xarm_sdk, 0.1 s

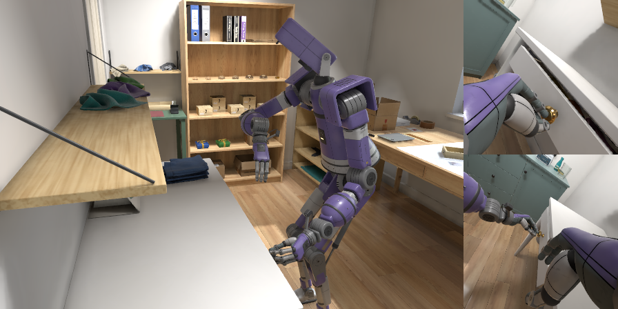R 351 73 903, 0 0 -100, 26 96 0, 60, tips 15 9 124, 21 84 126, 4 84 125, -13 85 122. L 407 355 725, 91 -31 -29, -32 -95 0, 4, tips 15 -37 125, 21 -57 126, 4 -55 125, -13 -57 122. Base. Camera 827 1294 1460, -25 -91 -33, -97 26 2
right.set_servo_cartesian([350.6, 72.6, 903.2, -179.9, 0.1, 164.8])
right.set_gripper_position(529)
right.move_thumb(14.8, 9.4, 124.4)
right.move_index(20.9, 84.0, 125.5)
right.move_middle(3.5, 84.3, 125.5)
right.move_ring(-12.7, 84.6, 121.8)
left.set_servo_cartesian([407.4, 355.4, 724.8, 180.0, -72.9, -18.6])
left.set_gripper_position(33)
left.move_thumb(15.3, -37.5, 124.7)
left.move_index(21.1, -57.0, 126.4)
left.move_middle(4.0, -55.5, 125.3)
left.move_ring(-12.7, -56.5, 121.8)
base.move(0.0, 0.0, 0.0)

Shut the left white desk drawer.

right.set_servo_cartesian([351.3, 72.3, 902.7, -179.9, 0.0, 164.8])
right.set_gripper_position(528)
right.move_thumb(15.0, 9.7, 124.4)
right.move_index(20.8, 84.2, 125.6)
right.move_middle(3.6, 84.5, 125.5)
right.move_ring(-12.8, 84.5, 121.8)
left.set_servo_cartesian([418.3, 353.6, 726.9, 180.7, -73.1, -19.6])
left.set_gripper_position(81)
left.move_thumb(15.4, -37.6, 124.7)
left.move_index(22.9, -67.3, 128.6)
left.move_middle(4.0, -55.4, 125.4)
left.move_ring(-12.7, -57.0, 121.8)
base.move(0.0, 0.1, 0.0)
